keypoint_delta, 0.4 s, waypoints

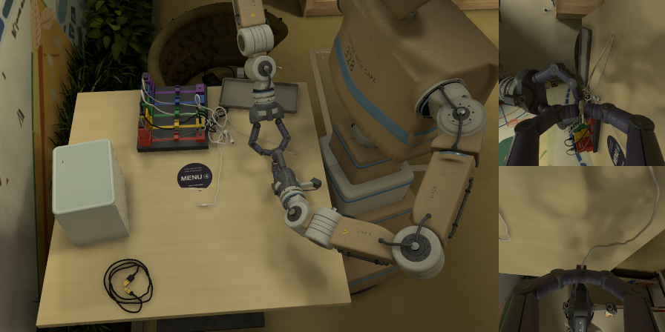R 74 1027 752, 15 77 -62, 97 1 25, 0, tips 0 -8 131, 0 7 131. L 78 1020 739, -24 26 94, 5 97 -25, 2, tips 0 10 130, 0 -9 131. Base. Camera 1124, 1 82 57, 100 -1 0

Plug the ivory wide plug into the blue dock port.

R500500500481499496519499506t500489499i500512498 L500500500500495500500504498t500479483i500533470 B500500500
